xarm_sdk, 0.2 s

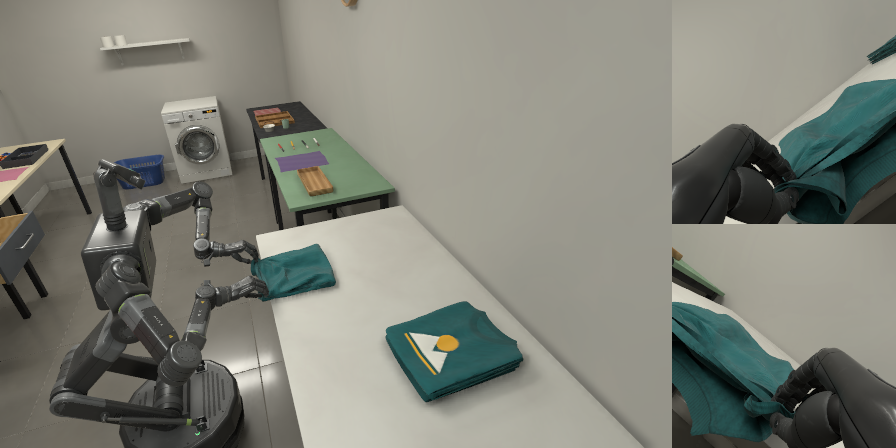R 460 -113 837, 62 15 -77, 75 18 64, 4, tips 14 35 123, 21 52 125, 4 56 126, -13 58 123, -29 58 110. L 461 115 841, 63 -11 -77, -76 13 -64, 4, tips 15 -36 123, 20 -55 126, 4 -55 125, -13 -56 122, -29 -57 110. Base. Camera 438 -1377 1817, 23 84 -50, 95 -30 -7
right.set_servo_cartesian([460.2, -113.2, 837.4, 140.2, 0.0, 104.0])
right.set_gripper_position(37)
right.move_thumb(14.1, 35.1, 122.9)
right.move_index(21.3, 52.4, 125.4)
right.move_middle(3.7, 56.2, 125.8)
right.move_ring(-13.2, 58.3, 123.1)
right.move_little(-29.0, 57.7, 110.1)
left.set_servo_cartesian([461.1, 114.7, 841.1, -140.0, -0.2, -99.9])
left.set_gripper_position(33)
left.move_thumb(15.2, -36.4, 123.3)
left.move_index(20.3, -54.9, 125.5)
left.move_middle(3.7, -55.2, 124.9)
left.move_ring(-13.0, -55.7, 122.3)
left.move_little(-28.5, -57.4, 109.6)
base.move(0.0, 0.0, 0.0)

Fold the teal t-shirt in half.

right.set_gripper_position(232)
right.move_thumb(15.4, 26.5, 124.1)
right.move_index(20.4, 68.3, 124.9)
right.move_middle(3.7, 66.2, 125.0)
right.move_ring(-12.7, 66.7, 121.8)
right.move_little(-27.7, 68.8, 109.7)
left.set_servo_cartesian([461.1, 114.9, 841.1, -140.0, -0.2, -99.9])
left.set_gripper_position(230)
left.move_thumb(15.1, -26.3, 124.4)
left.move_index(21.4, -67.6, 125.2)
left.move_middle(3.7, -65.7, 125.0)
left.move_ring(-12.0, -64.0, 121.1)
left.move_little(-28.0, -68.5, 109.5)
base.move(-0.1, 0.0, 0.0)
